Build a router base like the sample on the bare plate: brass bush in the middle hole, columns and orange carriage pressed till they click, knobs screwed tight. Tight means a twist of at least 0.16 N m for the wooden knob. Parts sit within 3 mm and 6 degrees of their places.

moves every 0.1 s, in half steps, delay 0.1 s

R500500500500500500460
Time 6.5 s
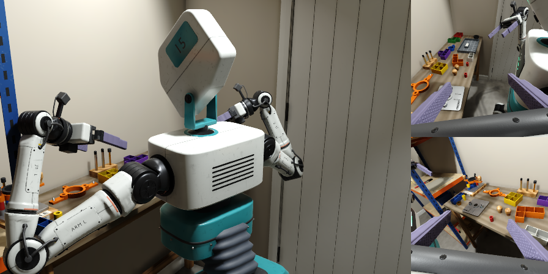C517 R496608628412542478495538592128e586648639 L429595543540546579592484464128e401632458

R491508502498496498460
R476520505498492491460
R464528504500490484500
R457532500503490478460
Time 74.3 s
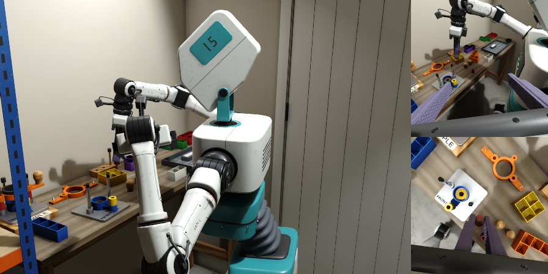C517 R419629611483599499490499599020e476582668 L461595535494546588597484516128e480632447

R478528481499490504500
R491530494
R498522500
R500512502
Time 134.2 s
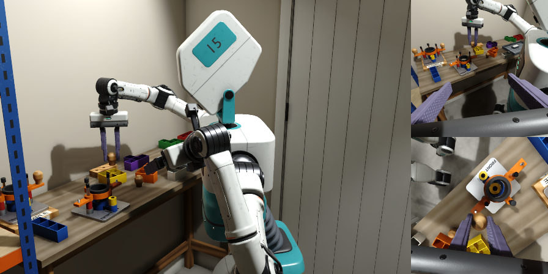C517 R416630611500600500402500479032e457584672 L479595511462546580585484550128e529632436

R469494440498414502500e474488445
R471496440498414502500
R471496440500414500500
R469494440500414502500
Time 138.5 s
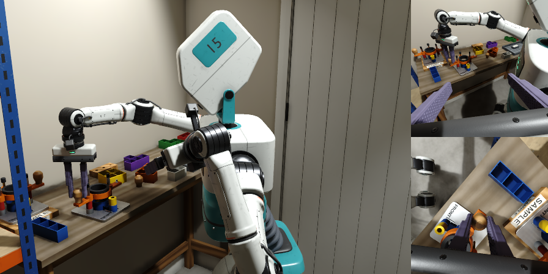C517 R396648572500600500400500508032e442589631 L479595511462546580585484550128e528632436

R502502502500602500500e502490500
R502502502500604500500
R502502502500604500500
R502502502500604500500
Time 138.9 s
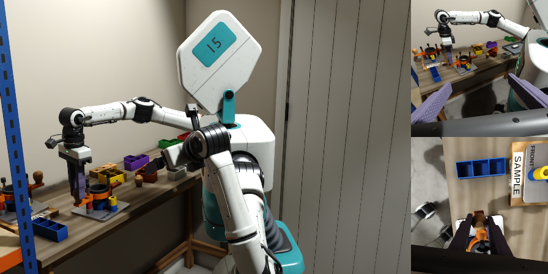C517 R396648572499600500435500576032e442588631 L479595511462546580585484550128e528632436

R502502502500604500500
R502502502500604500500
R502502502500604498500
R502502500500604498500e504486493
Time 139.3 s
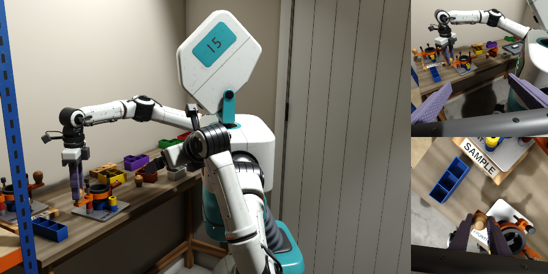C517 R396648572499600500507500600032e443586632 L479595511462546580585484550128e529632436

R502502500500604500500
R502502500502604500500
R502502500500602498500
R502502500500602500500
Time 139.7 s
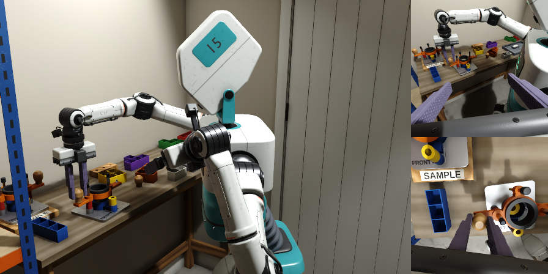C517 R396648572500600501576500566032e443584631 L479595511462546580585484550128e528632436

R502502500500604500500
R502502500500604500500
R502502500500596500500
R502502500500560500500
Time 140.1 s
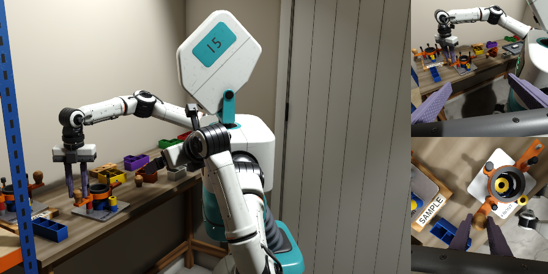C517 R396648572500600500600500494032e444582630 L479595511462546580585484550128e528632436

R502502500500522500500
hold
hold
R500500500500500500500
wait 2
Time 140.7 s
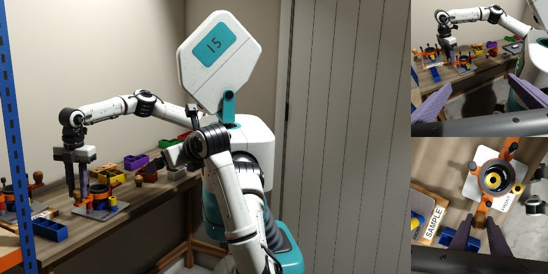C517 R396648572500600500597500476032e444581630 L479595511462546580585484550128e528632436

hold
R500500500500500500510
R500500500500500500509
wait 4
R500500500500496500500
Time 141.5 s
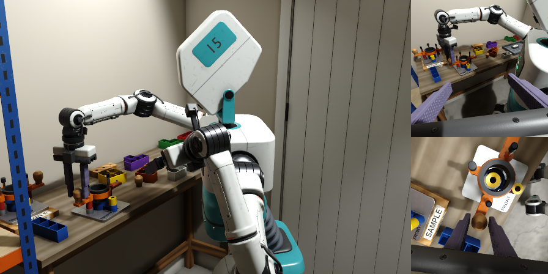C517 R396648572500600500597500476041e444581630 L479595511462546580585484550128e528632436

R500500500500464500500
R500502500500424498500
R500502502500404498500
R500502500500400500500
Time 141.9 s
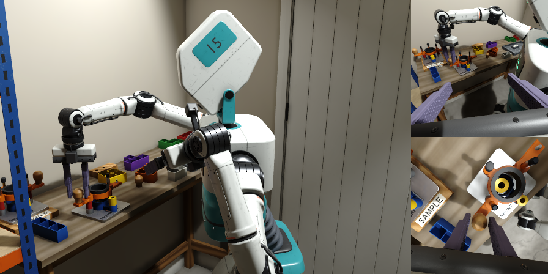C517 R396648572500600501599499513041e444582630 L479595511462546580585484550128e528632436

R500500500500398500500
R500500500500398500500
R500500500500398500500
R502500500500398500500
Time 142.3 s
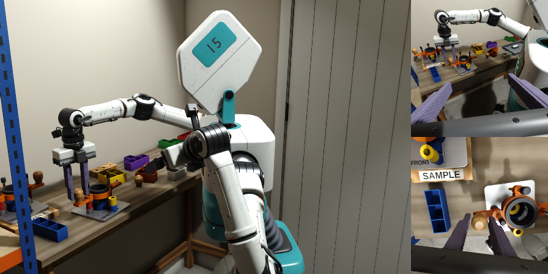C517 R396648572500600501562499578041e443584630 L479595511462546580585484550128e528632436

R500500500500400500500
R500500500500400500500
R500502500500398500500
R500500500500398500500
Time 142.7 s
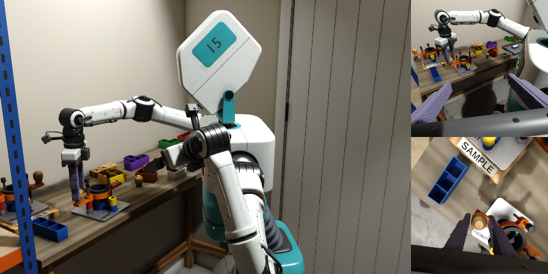C517 R396648572500600501491499600041e443586631 L479595511462546580585484550128e528632436

R500500500500398500500
R500500500500398500500
R500500500500398500500
R500500500500400500500
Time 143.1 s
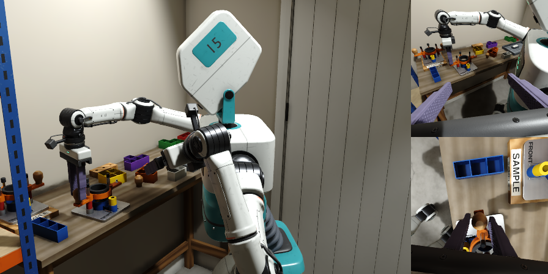C517 R396648573499600500424499565041e442588632 L479595511462546580585484550128e528632436

R500500500500400500500
R500500500500398500500
R500500500500398500500
R500502500500398500500
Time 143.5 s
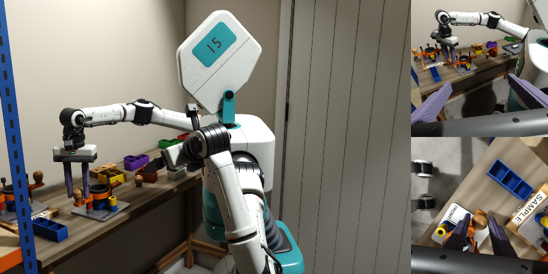C517 R396648572499600500400499494041e442590632 L479595511462546580585484550128e528632436

R500500500500398500500
R500500500502398500500e500500498
R500500500502400500500
R500500500500402498500
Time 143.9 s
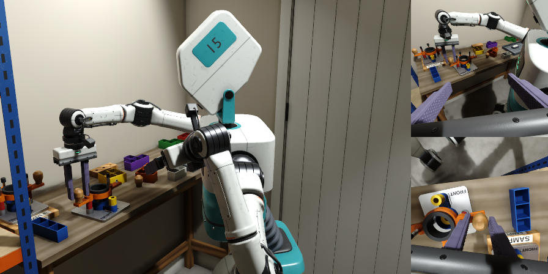C517 R396648572499600500433499426041e441591632 L479595511462546580585484550128e528632436

R500500500500432498500
hold
hold
R500500500500500500489
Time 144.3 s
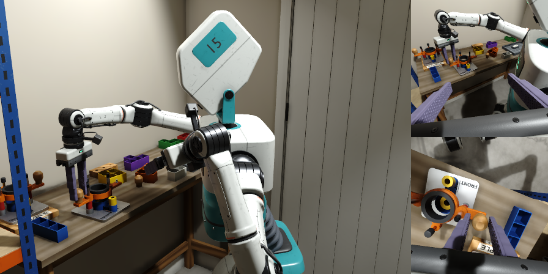C517 R396648572500600500467500406041e441592632 L479595511462546580585484550128e528632436

hold
hold
hold
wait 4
R500500500500502500500
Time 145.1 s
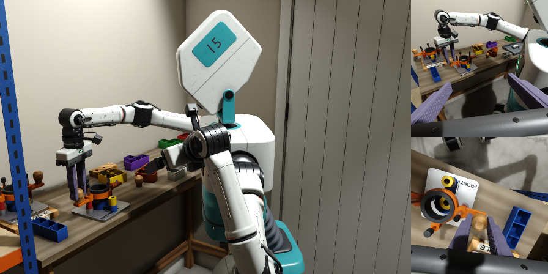C517 R396648572500600500466500406032e441592632 L479595511462546580585484550128e529632436

R500500500500534500500
R500500500500576500500
R500500502500596500500
R500500502500600500500
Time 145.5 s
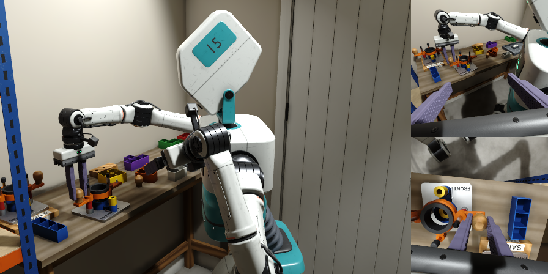C517 R396648572500600500435500424032e441591632 L479595511462546580585484550128e528632436

R500500502500602500500
R500500502500602500500
R500500502500602500500e502484498
R500500502502602500500
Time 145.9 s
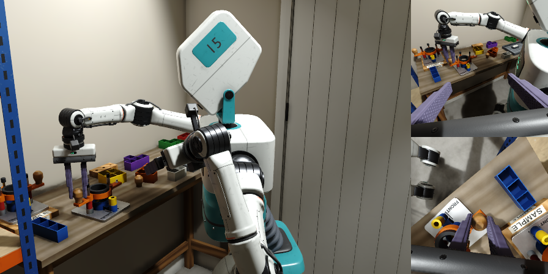C517 R396648572500600499400500490032e441590632 L479595511462546580585484550128e529632436

R500500502502602500500
R502500502500602500500
R502500502500602502500
R502500502500602500500
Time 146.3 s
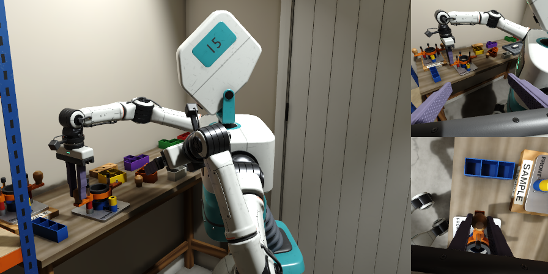C517 R396649572500600500422500563032e442588632 L479595511462546580585484550128e528632436

R502500502500602500500
R502500502502602500500
R502500502500602500500
R502500500500602500500
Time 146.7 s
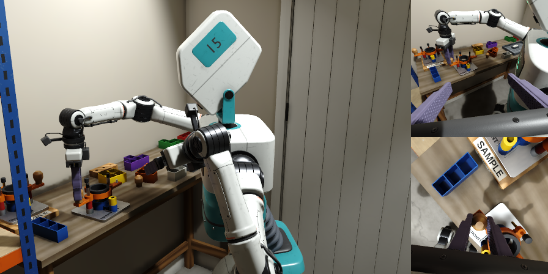C517 R396649572499600500488500599032e442586632 L479595511462546580585484550128e528632436

R502500500500602498500
R502500500500602498500
R502500500500600500500
R502500500500600500500
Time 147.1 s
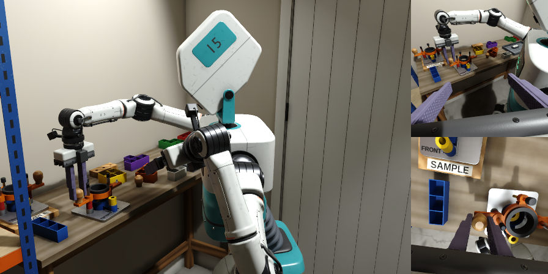C517 R396649572500600500560500580032e443585631 L479595511462546580585484550128e528632436

R502500500500602500500
R502500500500602500500
R502500500500602500500
R502500500500600500500
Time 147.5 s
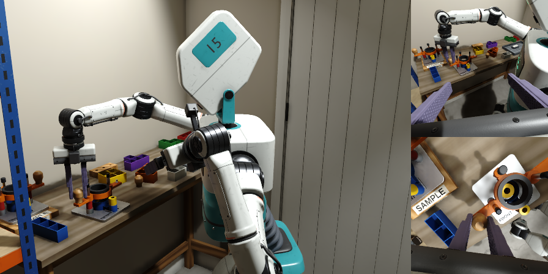C517 R396649572500600500599500516032e443583631 L479595511462546580585484550128e528632436

R502500500500568500500
hold
R500500500500504500500
hold
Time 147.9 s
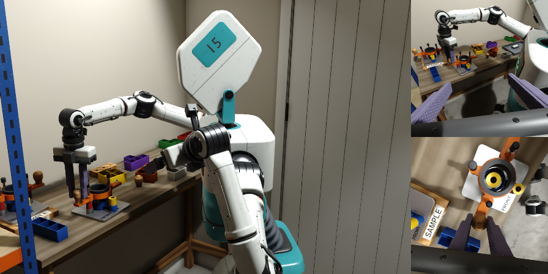C517 R396649572500600500597500476032e444582630 L479595511462546580585484550128e528632436

R502500500500500500509
hold
hold
hold
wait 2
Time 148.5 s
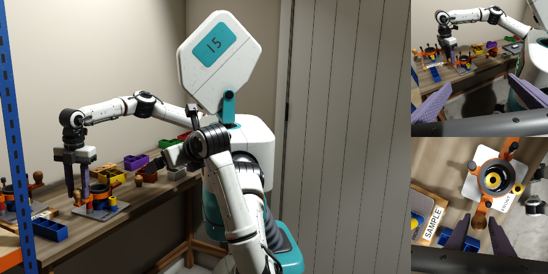C517 R396649573500600500597500476041e444582631 L479595511462546580585484550128e528632436

R498500500500496500500
R498500500500464500500
R500500500500426500500
R500500500500404500500
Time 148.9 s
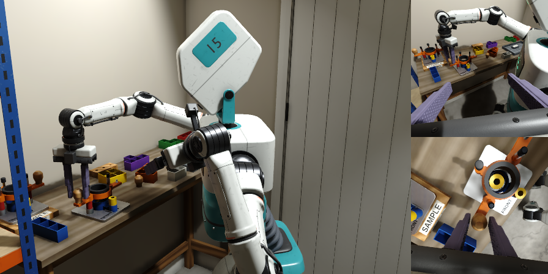C517 R396649572500600500600500495041e444582631 L479595511462546580585484550128e528632436

R500500500500398500500
R500500500502398500500
R500500500502400500500
R500500500500400500500e498502500
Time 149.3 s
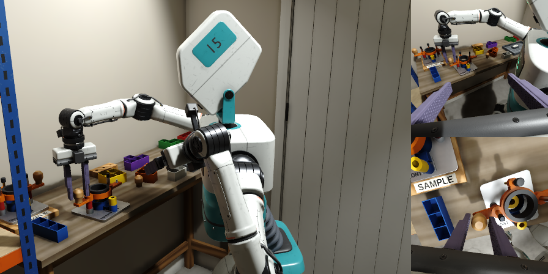C517 R396649572500600501576500565041e443585631 L479595511462546580585484550128e528632436

R500500500500398500500
R500500500500398500500
R500500500500398500500
R498500500500398500500
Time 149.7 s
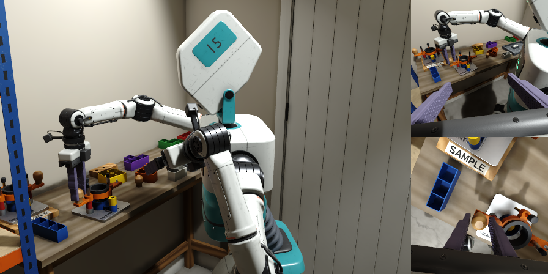C517 R396649572499600501510499600041e443586631 L479595511462546580585484550128e529632436

R500500500500398500500
R500500500500400500500
R500500500500400500500
R500500500500398500500
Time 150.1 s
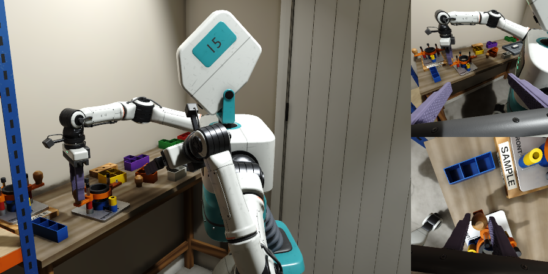C517 R396649572499600500438500578041e442588632 L479595511462546580585484550128e529632436

R500502500500398500500
R500500500500398500500
R500500500502398500500
R500500500502398500500
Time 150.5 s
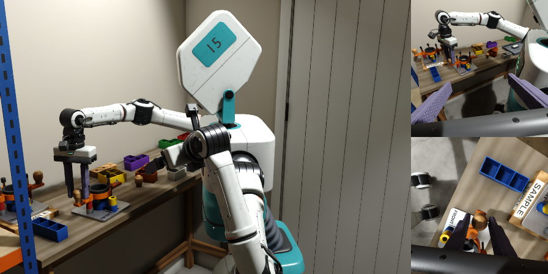C517 R396649572499600500401499513041e442590632 L479595511462546580585484550128e529632436

R500500500500400498500
R500500500500400498500
R500500500500398500500
R500500500500398500500
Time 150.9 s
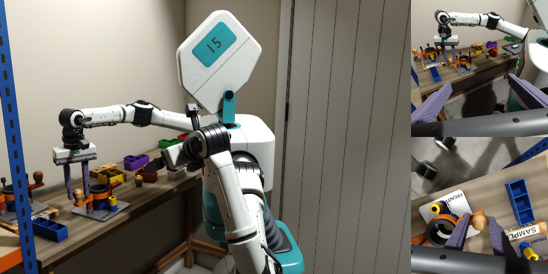C517 R396649572500600500420500441041e441591632 L479595511462546580585484550128e529632436

R500500500500402500500
R500500500500432500500
hold
R500500500500496500500
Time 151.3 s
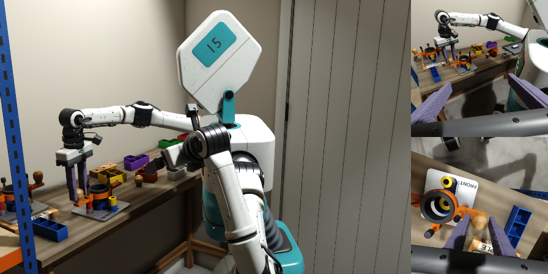C517 R396649572500600500466500406041e441592632 L479595511462546580585484550128e529632436

R500500500500500500488
hold
hold
hold
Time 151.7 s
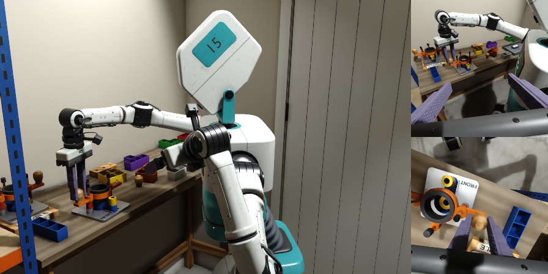C517 R396649572500600500467500406033e441592632 L479595511462546580585484550128e529632436

R500500500500504500500
R500500500500534500500
R500500500500574500500e502490500
R500500500500596500500
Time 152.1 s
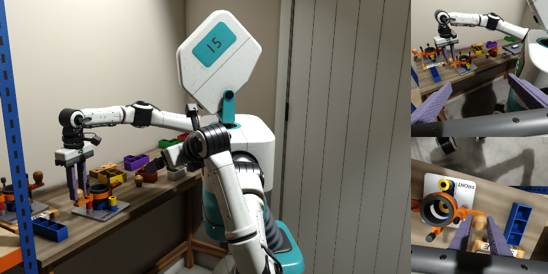C517 R396649572500600500450500413032e441592632 L479595511462546580585484550128e529632436

R500502500500602500500
R500502500500602500500
R500502500500602500500
R500502500500602500500
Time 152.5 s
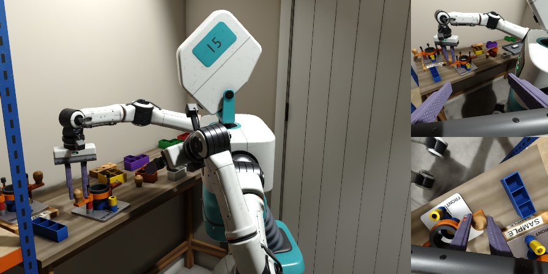C517 R396649572500600500404500472032e442590632 L479595511462546580585484550128e528632436

R500502500500602500500
R500502500500602500500
R500502500500602500500
R500502500500602500500
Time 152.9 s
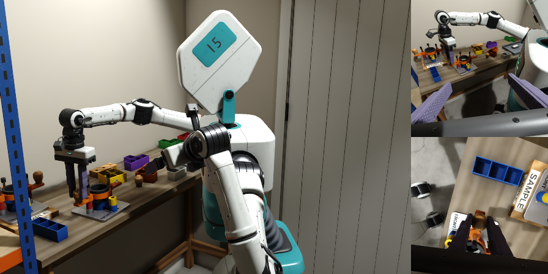C517 R396649572500600500412500547032e442589632 L479595511462546580585484550128e529632436

R502502500500600500500
R502502500500600500500e504486501
R502502500500602500500
R502502500500602500500
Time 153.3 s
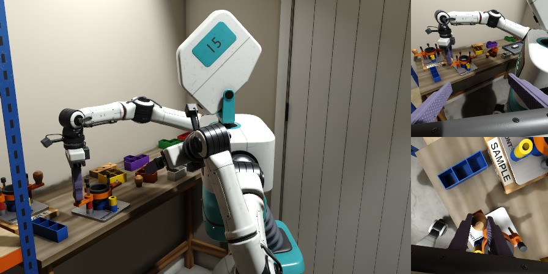C517 R396649572500600500469500595032e442587632 L479595511462546580585484550128e529632436

R502502500500602500500
R502502500500602500500
R502502500500602500500
R502502500500602500500
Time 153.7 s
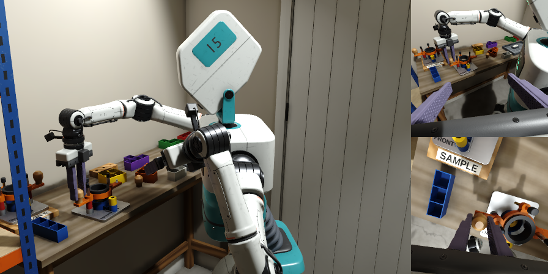C517 R396649572500600500544500590032e443586631 L479595511462546580585484550128e528632436

R502502500500602500500
R502502500500600500500
R502502500500600500500
R502502500500602500500
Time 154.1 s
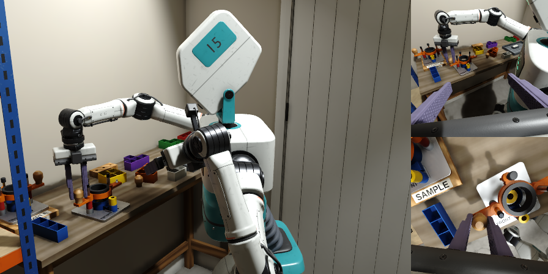C517 R396649572500600500594500535032e443584631 L479595511462546580585484550128e529632436

R502502500500600500500
R500502500500568500500
R500502500500526500500
hold
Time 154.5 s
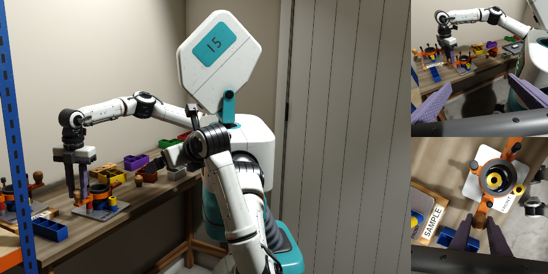C517 R396649572500600500597500477032e444582630 L479595511462546580585484550128e528632436

hold
R502502500500500500510
R502502500500500500509
hold
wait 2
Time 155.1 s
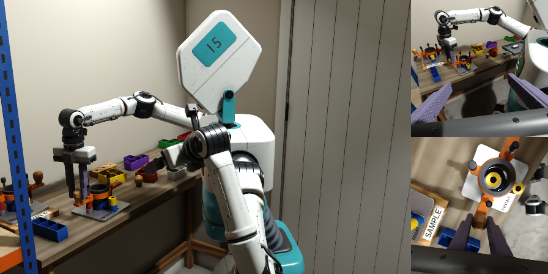C517 R396649572500600500597500476041e444582630 L479595511462546580585484550128e528632436

hold
R498498500500484500500
R498498500500444500500
R500500500500412500500
